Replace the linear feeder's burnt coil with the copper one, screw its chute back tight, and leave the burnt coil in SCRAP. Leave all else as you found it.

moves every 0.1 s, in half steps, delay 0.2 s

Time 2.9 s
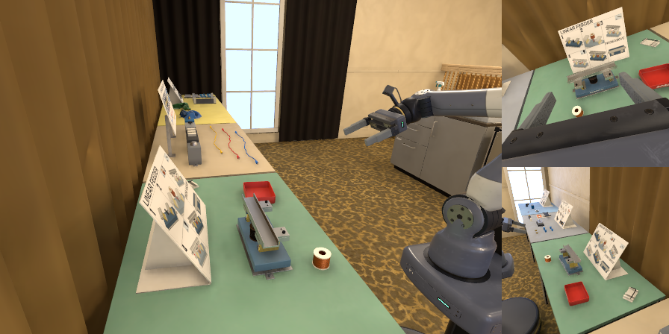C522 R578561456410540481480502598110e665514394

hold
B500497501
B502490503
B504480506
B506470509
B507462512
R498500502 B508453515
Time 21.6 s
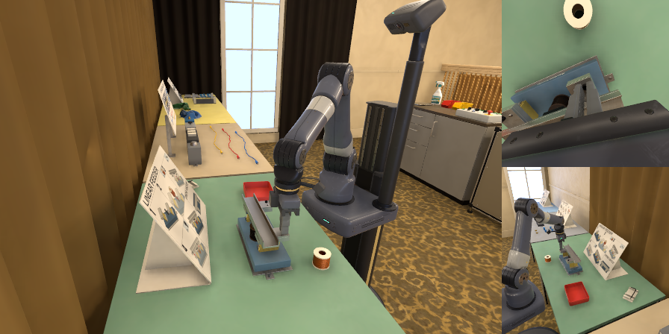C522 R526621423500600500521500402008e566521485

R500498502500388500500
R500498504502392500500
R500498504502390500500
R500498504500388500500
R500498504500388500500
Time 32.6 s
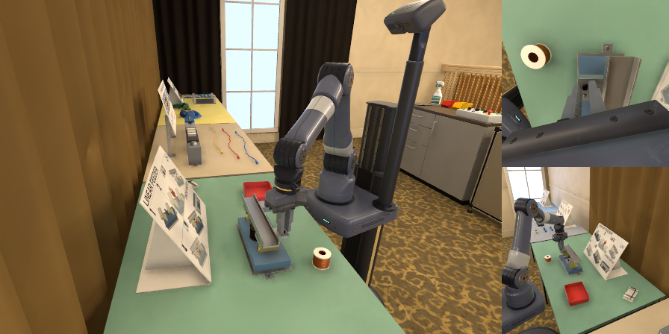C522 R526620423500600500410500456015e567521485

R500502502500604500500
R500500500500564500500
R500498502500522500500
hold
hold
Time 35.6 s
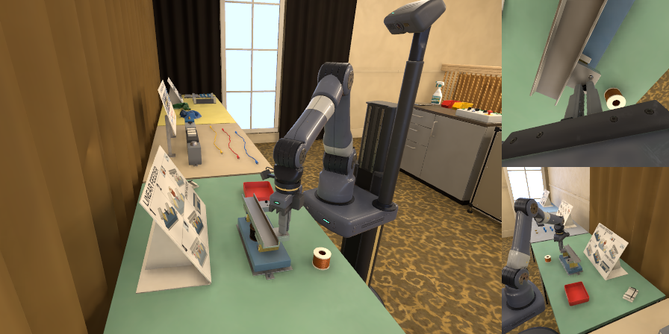C522 R526621423500600500544500590008e567521485

R502498502500388500500
R502498504500388500500
R502498504500398500500
R502498504500434500500
hold
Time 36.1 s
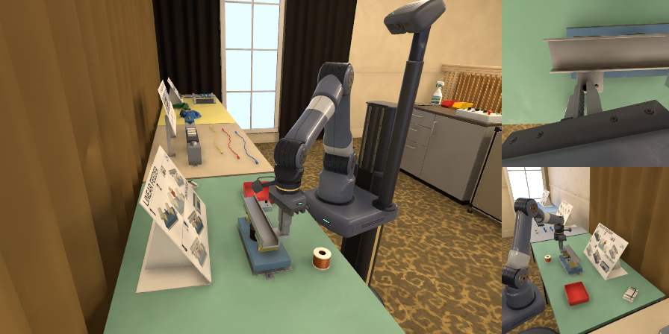C522 R526621423499600500445500583008e567521485

hold
hold
R502498504500546498510
R502498504500594498507
R500498502500612500500
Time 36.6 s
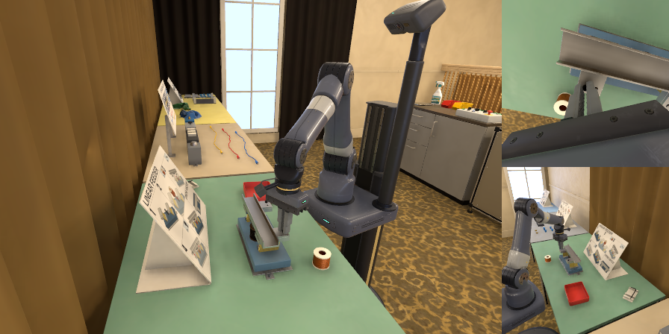C522 R526621423499600500432500574008e567521485

R500498502500612500500
R500498502500610500500
R500498502500612500500
R500498502500612500500
R500500502500612500500
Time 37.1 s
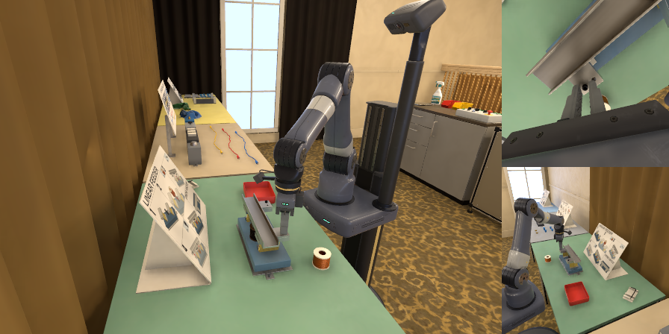C522 R526620423500600500528500596015e567521485

R500500502498610500500
R500498502498614500500
R502498504500614500500
R502498502500614500500
R500498502500612500500
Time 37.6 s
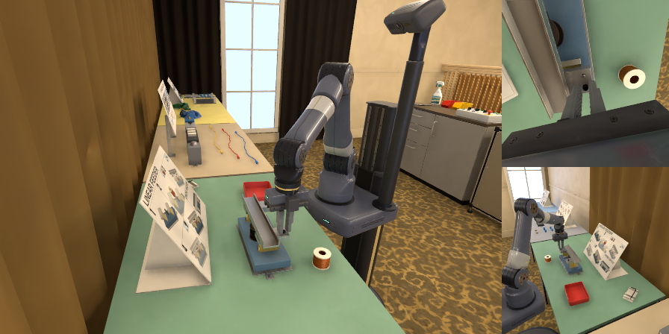C522 R526620423500600500597500523015e567521485

R500498502498614500500
R500500502498612500500
R500498502500612500500
R500498502500612500500
R502500502498612500500
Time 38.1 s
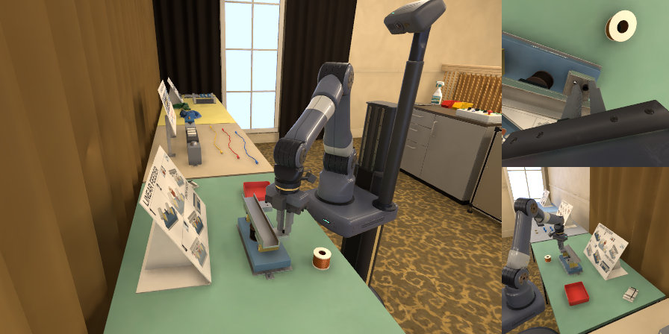C522 R526621423500600500569500427015e567521485

R502500502498614500500
R500498502500612500500
R500498502500610500500
R500498502498610500500
R500498502498614500500
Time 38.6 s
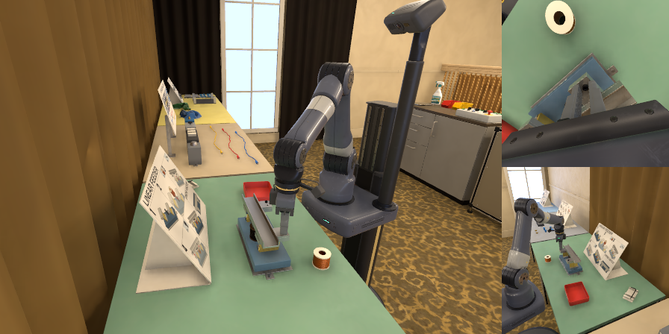C522 R526621423500600500472500404015e567521485

R500498504500610500500
R500500502500612500500
R500500502498612500500
R502500502498610500500
R502500504500604500500
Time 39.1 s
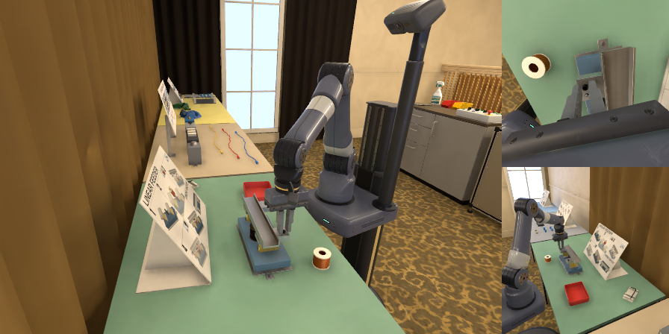C522 R526621423500600500403500476015e567521485

R500500502500568500500
hold
R500498502
hold
R500498502500492500485
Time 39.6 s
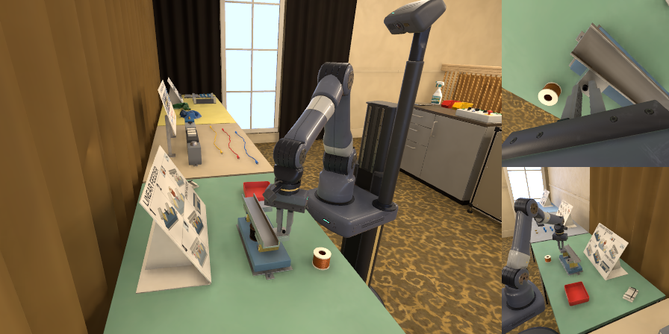C522 R526621423500600500407500536015e566521485

R500498502500454500500
R500498502500412500500
R500498502500390500500
R500498502500388500500
R500498502500386500500
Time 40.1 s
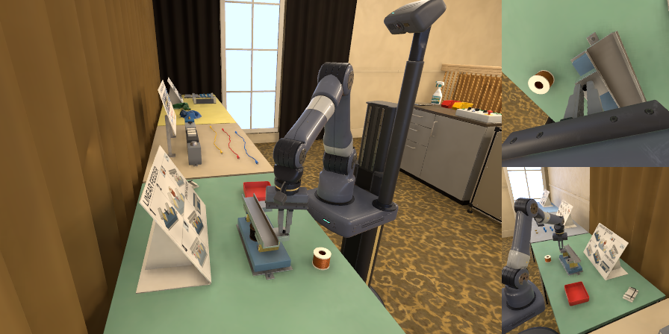C522 R526621423500600500400500493009e566521485

R500498502500390500500
R500498502500388500500
R500498502500388500500
R500498504500390500500
R500498504500390500500
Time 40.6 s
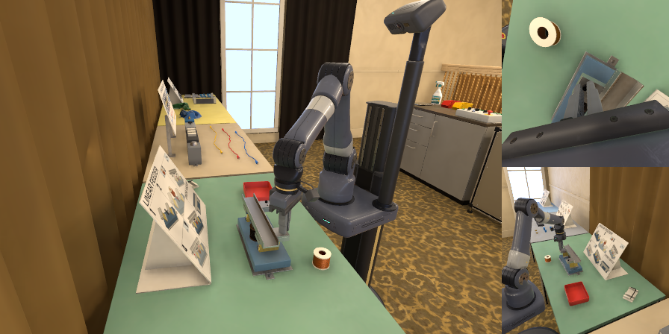C522 R526621423500600500457500410009e566521485

R500498504500388502500
R500498502500386502500
R500498502500388500500
R500498502502388500500
R500498502502388500500
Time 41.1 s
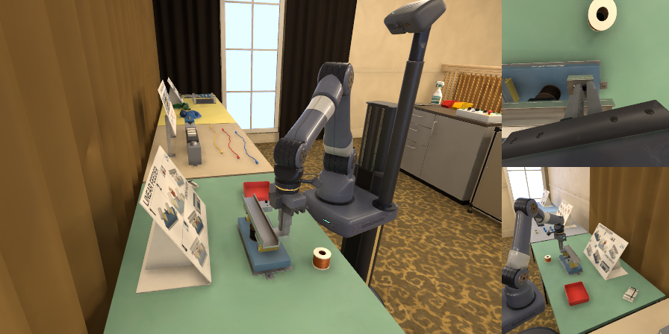C522 R526621423500600500556500417009e567521485

R500498502500386500500
R500498502500388500500
R500498502500388500500
R500498502500390500500
R500498502500386500500
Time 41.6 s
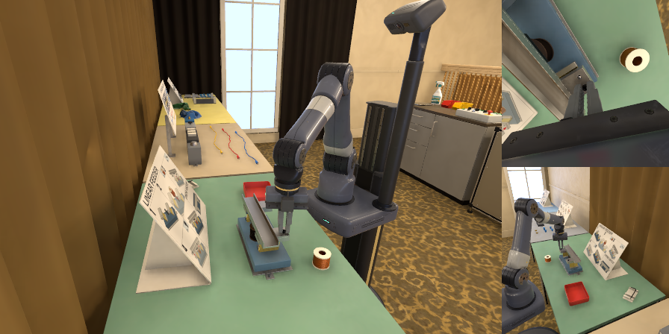C522 R526621423500600500600500506009e566521485

R500498502500386500500
R500498502500388500500
R500498502500388500500
R500498502500388500500
R500498502500386500500
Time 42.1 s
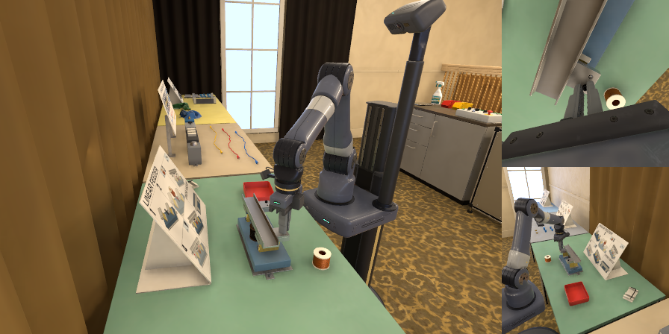C522 R526621423500600500544500590009e566521485

R500498502500388500500
R500498502500386500500
R500498502500396500500
R500498502500434500500
R500498502500476502500
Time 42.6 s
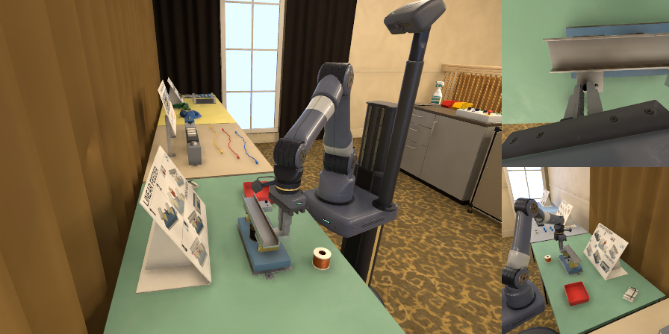C522 R526621423500600500445500583009e566521485

hold
hold
R500498502500548500510
R500498502500594500506
R502500504500612500500
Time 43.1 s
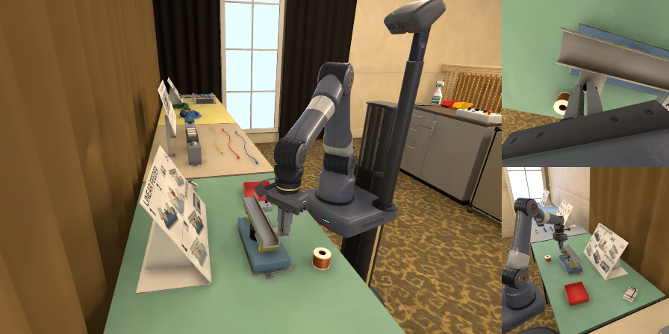C522 R526621423500600500432500573010e567521485

R502500504500612500500
R500498502498612500500
R500498502498612500500
R500498502500612500500
R500500502500610500500
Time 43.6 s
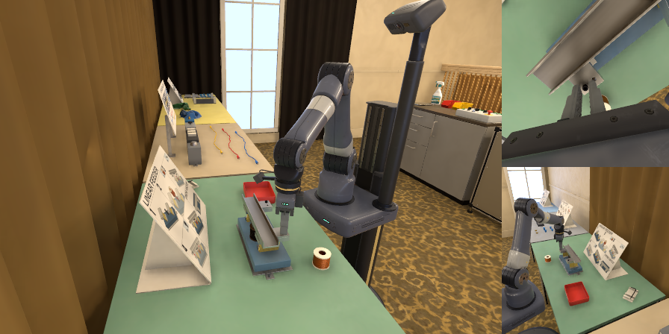C522 R526620423500600500529500596015e567521485

R500500502500610500500
R502498502500612500500
R502498502500610500500
R500498502498614500500
R500498502498612500500
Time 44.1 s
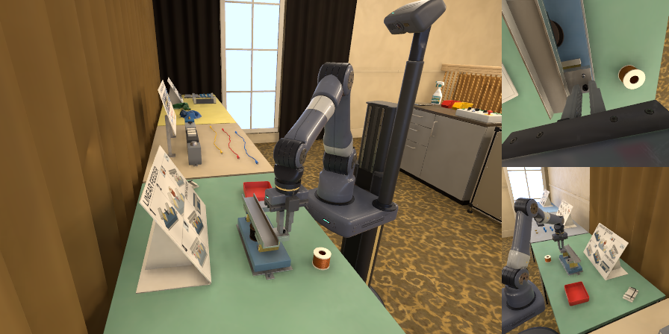C522 R526621423500600501597500524015e567521485

R500498504500612500500
R500500502500610500500
R500500502498614500500
R502498502498614500500
R502498502500612500500
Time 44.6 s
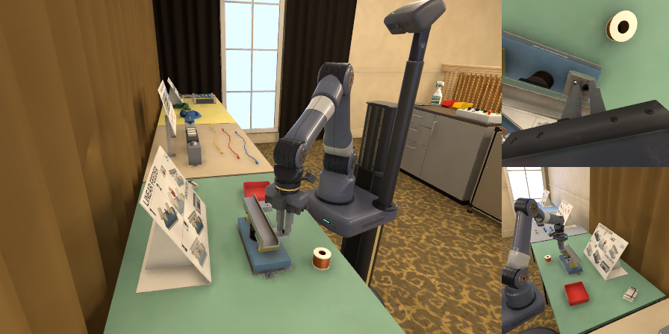C522 R526621423500600500569500428015e566521485

R500498502500610500500
R500500502498612500500
R500498502498612500500
R500498502500612500500
R500498502500614500500
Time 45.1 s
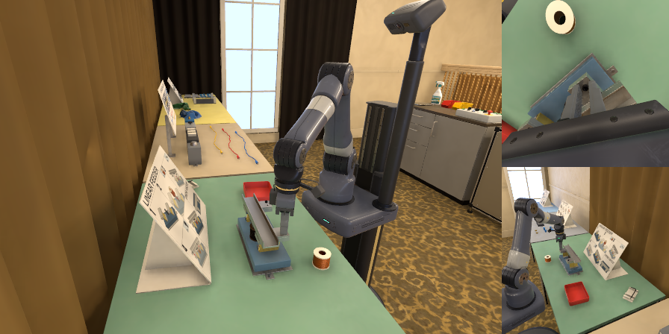C522 R526621423500600500472500404015e567521485

R500500502498610500500
R500498502498610500500
R502498504500610500500
R502500502500612500500
R500500502500604500500
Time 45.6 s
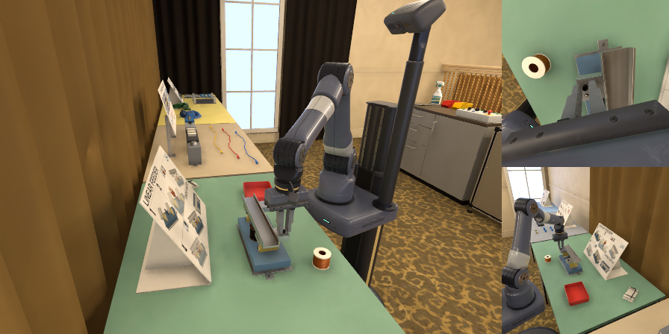C522 R526620423500600500403500477015e567521485

R500500502500564500500
hold
hold
R500498502500500500500
hold
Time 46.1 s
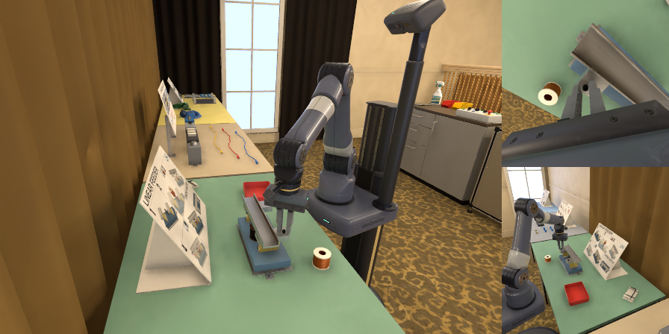C522 R526621423500600500407500536015e566521485

hold
R500498502500454500485
R500498502500406500500
R500498504500390500500
R500498504498388500500
R500498504500390500500
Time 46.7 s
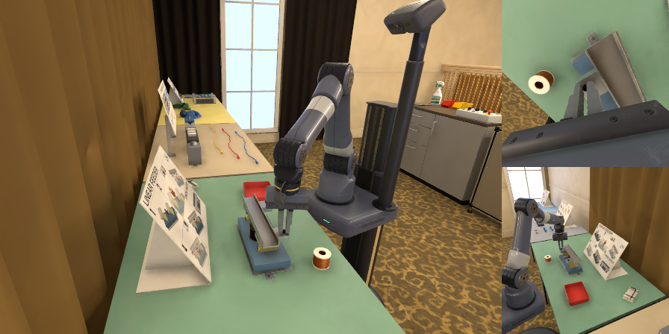C522 R526621423500600500400500492008e566521485

R500498502500390500500
R500498502500388500500
R500498502500386500500
R500498504500388500500
R500498504500388500500
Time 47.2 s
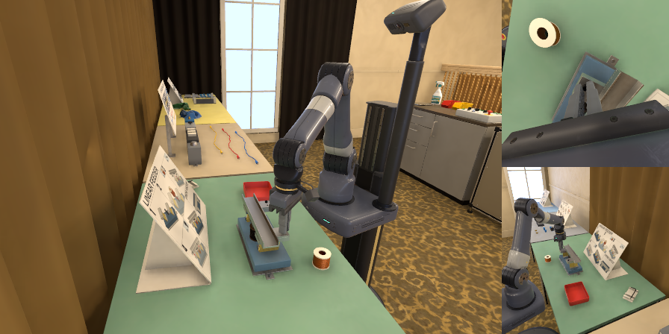C522 R526621423500600500456500410008e566521485

R500498504500388500500
R500498504500388502500
R500498504500390502500
R500498504502390500500
R500496504502388500500
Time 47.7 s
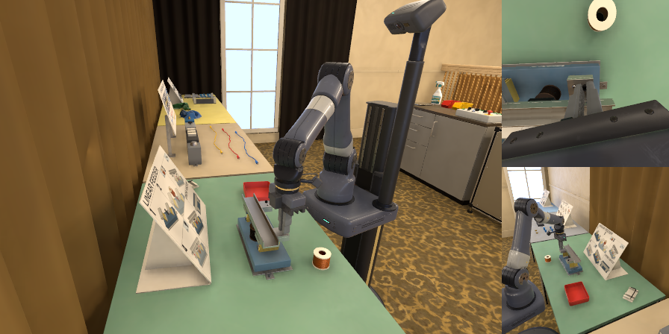C522 R526621423500600499555499417008e567521485

R500496504502386500500
R500496502500390500500
R500496502500390500500
R500496502500388502500
R500496504500388502500
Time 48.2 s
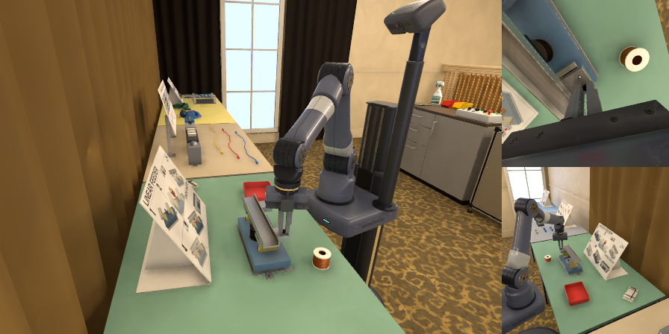C522 R526620423501600500600499506008e566521485

R500496504500388500500
R500496504500388500500
R500496504500388500500
R500498502500388500500
R500498502502390502500
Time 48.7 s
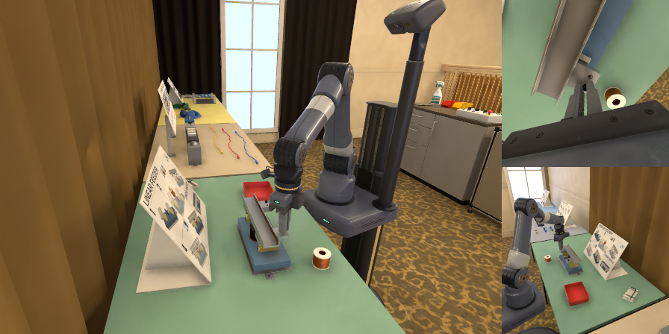C522 R526620423500600500544500590008e567521485

R502498502500396502500
R502498502500434500500
R500500502500476500500
R500500502
hold
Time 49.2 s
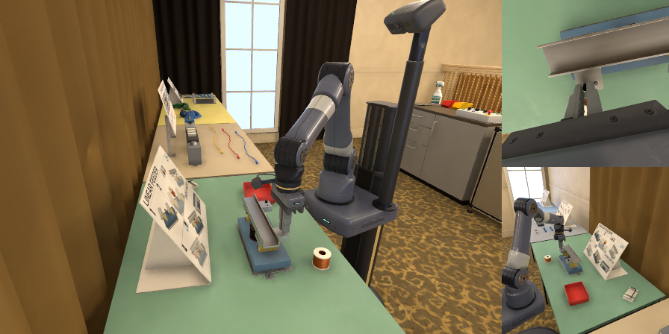C522 R526620423500600500466500594008e567521485

R500498502500502500516
hold
hold
hold
R500496504500504500500
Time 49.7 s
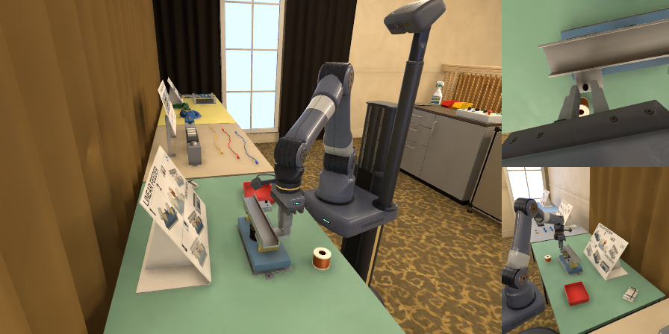C522 R526620423500600500466500594024e567521485

R500490504500522500500
R500484504498546500500
R499480508498576500500
R497480516500600500500
R494486528500610500500
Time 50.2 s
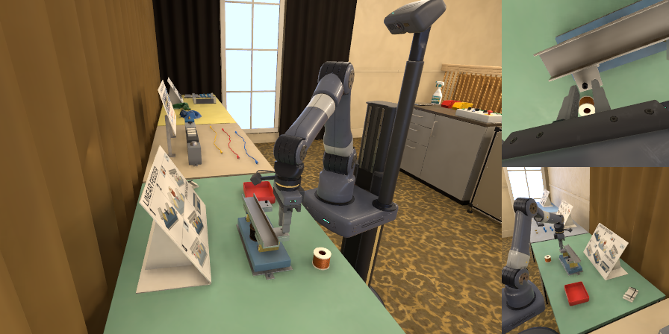C522 R526618423500600500490500599024e567521486

R494494536500612500500
R494498538500612500500
R491500540500612500500
R491500540498612500500
R494500538498610500500
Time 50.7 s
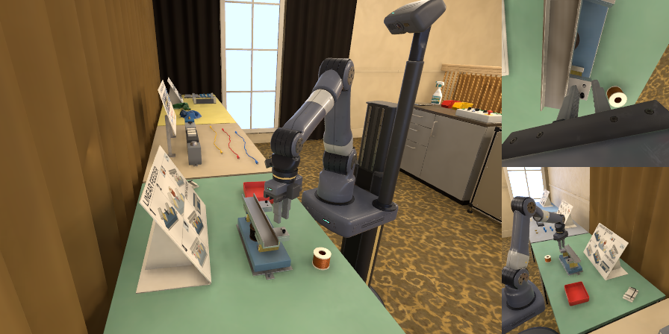C522 R524616431500600501580500560024e568518491

R491500540500612500500
R491500540500612500500
R491500540500610500500
R493500540500612500500
R492500538500612500500
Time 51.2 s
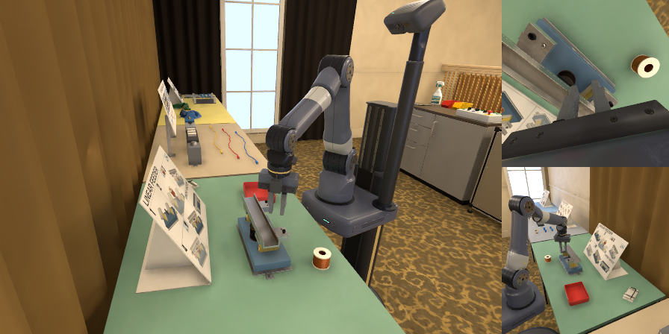C522 R522616441500600500592500461024e569516496

R492500538498612500500
R491502540498610500500
R491500540500610500500
R491500540500612500500
R491500540500612500500
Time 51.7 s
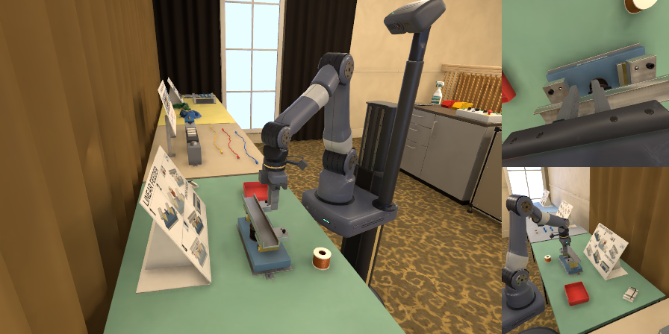C522 R520617451500600500514500401024e571514502

R494500538500612500500
R492500538500610500500
R492500538500610500500
R492500538500608500500
R494500532500588500500
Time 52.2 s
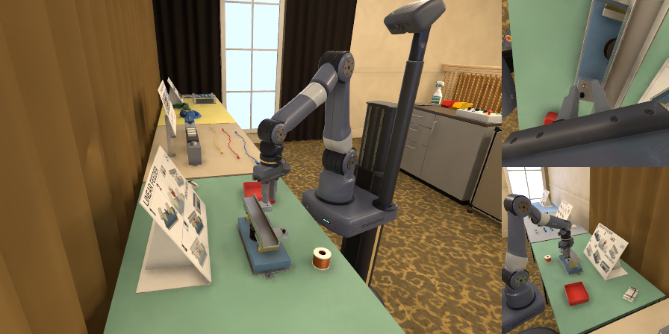C522 R517617461500600500421500438024e572513506

R497500522500562500500
R499500512500534500500
hold
hold
hold
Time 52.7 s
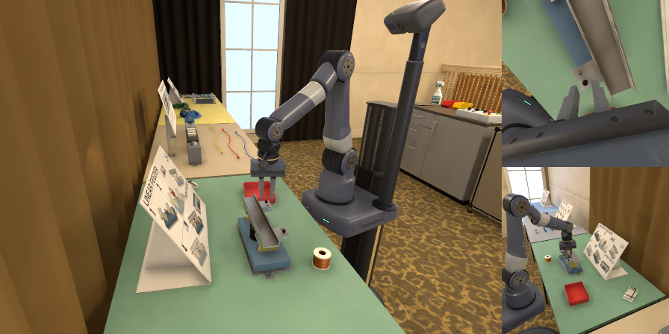C522 R516617467500600500400500494024e573513509

hold
hold
R500500500
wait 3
R500504500
R500510500
R500516500
R500520502
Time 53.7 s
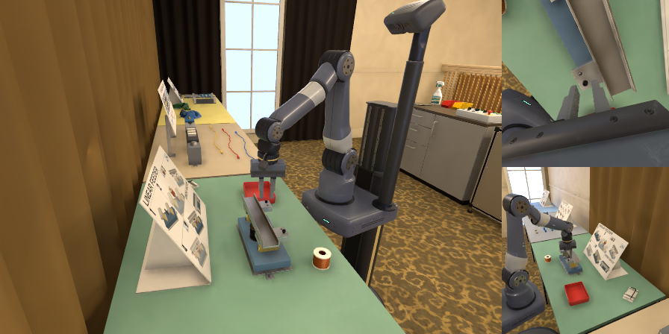C522 R516618467500600500400500494024e572513509

R502518502
R502514502
R500510500
R500506500
hold
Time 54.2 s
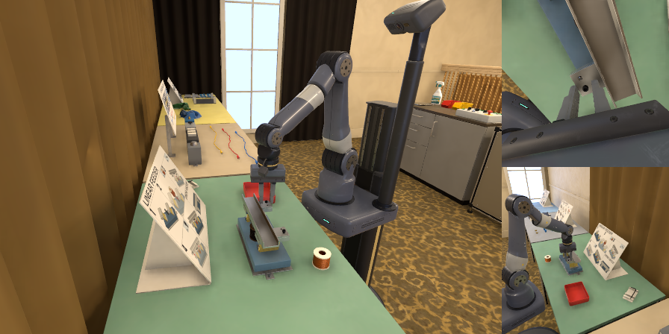C522 R516622467500600500400500494024e570513507

hold
R500498502
R500492502
hold
R500496502
hold
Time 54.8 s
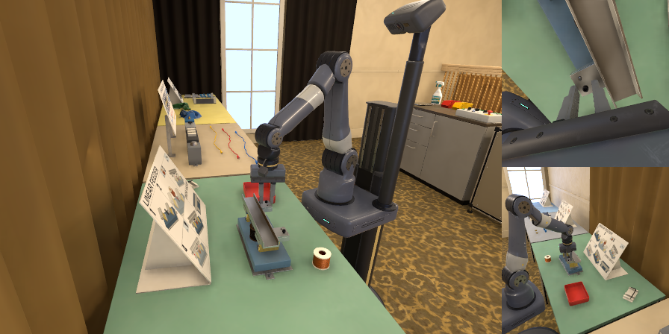C522 R516622467500600500400500494024e571513507

hold
R502498502500494502476
R502498502500482502500
R500498502500446500500
R500500500500410500500
R502500500500390500500
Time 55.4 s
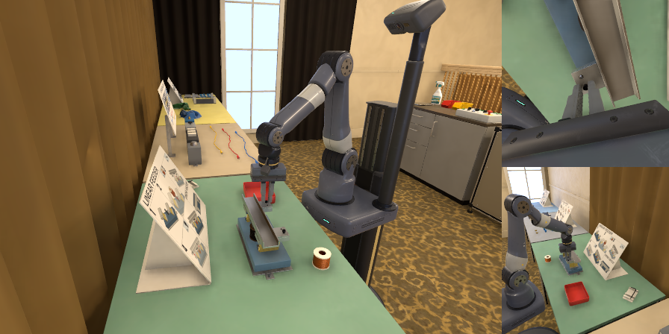C522 R516621467499600500401499483010e571513508

R502500502500386500500
R500500502502390500500
R500500502502388500500
R500500502500390500500
R500500502500386500500
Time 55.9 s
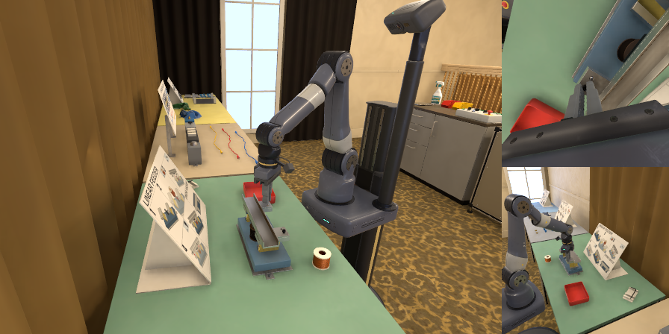C522 R516621467500600500461500408008e571513508

R500500502502388500500
R500500502502388500500
R500500500500388500500
R500498500500388500500
R500498500500386500500
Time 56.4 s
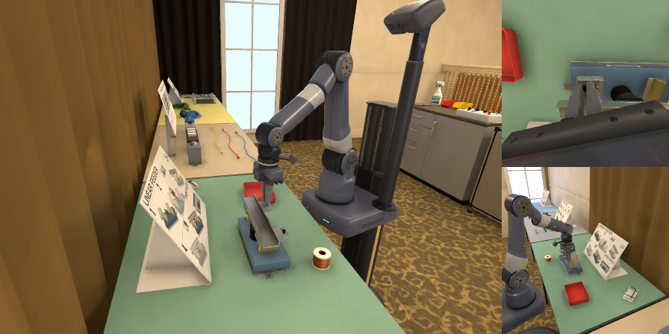C522 R516621467500600500560500420008e571513508

R500498500500386500500
R500498500500386500500
R500498500500388500500
R502498500500388500500
R502498500500388500500
